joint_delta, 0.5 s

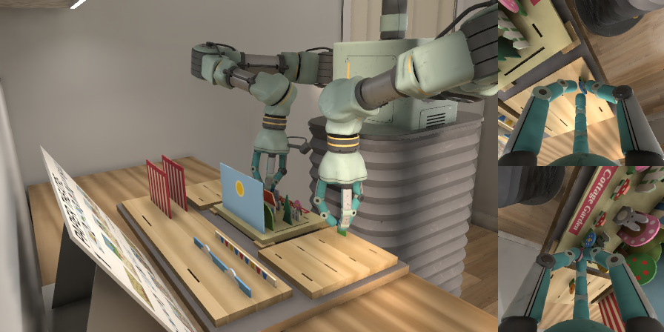R joints 99 25 -107 135 -132 94 -97, 365 -80 66, 17 0 -99, 98 1 17, 2, tips 0 -10 147, 8 5 146, -7 5 146. L joints 107 42 -118 135 -117 82 -112, 355 179 63, 0 -1 -100, -100 0 0, 15, tips 0 16 146, 13 -8 146, -13 -8 146. Torso joints 357. Base. Camera 878 736 408, -47 -83 -28, -86 50 -4

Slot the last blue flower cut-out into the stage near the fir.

R500500500499500499499500t500499500i501500500m499500500 L496497499499496499504491t500495500i496503500m503503500 B500500500
